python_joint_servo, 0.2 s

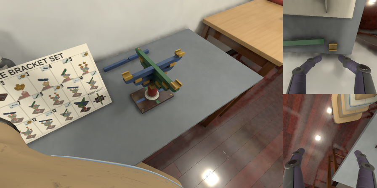R joints 144 49 -126 113 -84 32 68, 338 -363 319, 0 0 -100, 21 98 0, 126, tips 0 -74 146, 0 74 147. L joints 92 76 -124 41 -60 20 32, 257 759 90, 7 12 -99, -87 50 0, 42, tips 0 29 146, 0 -29 147. Torso joints 507. Base. Head 23 54. Camera 86 30 606, 53 22 -82, 39 -92 0
right.servo_j([2.516, 0.853, -2.204, 1.978, -1.464, 0.561, 1.179])
right.gripper.move(0.126)
right.move_thumb(0.000, -0.074, 0.146)
right.move_index(0.000, 0.074, 0.147)
left.servo_j([1.610, 1.327, -2.161, 0.710, -1.048, 0.351, 0.564])
left.gripper.move(0.042)
left.move_thumb(0.000, 0.029, 0.146)
left.move_index(0.000, -0.029, 0.147)
torso.move(0.507)
base.move(0.000, 0.000, 0.000)
head.move(0.398, 0.951)

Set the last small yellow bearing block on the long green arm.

right.servo_j([2.515, 0.852, -2.205, 1.976, -1.464, 0.560, 1.177])
left.servo_j([1.525, 1.353, -2.145, 0.740, -0.960, 0.361, 0.605])
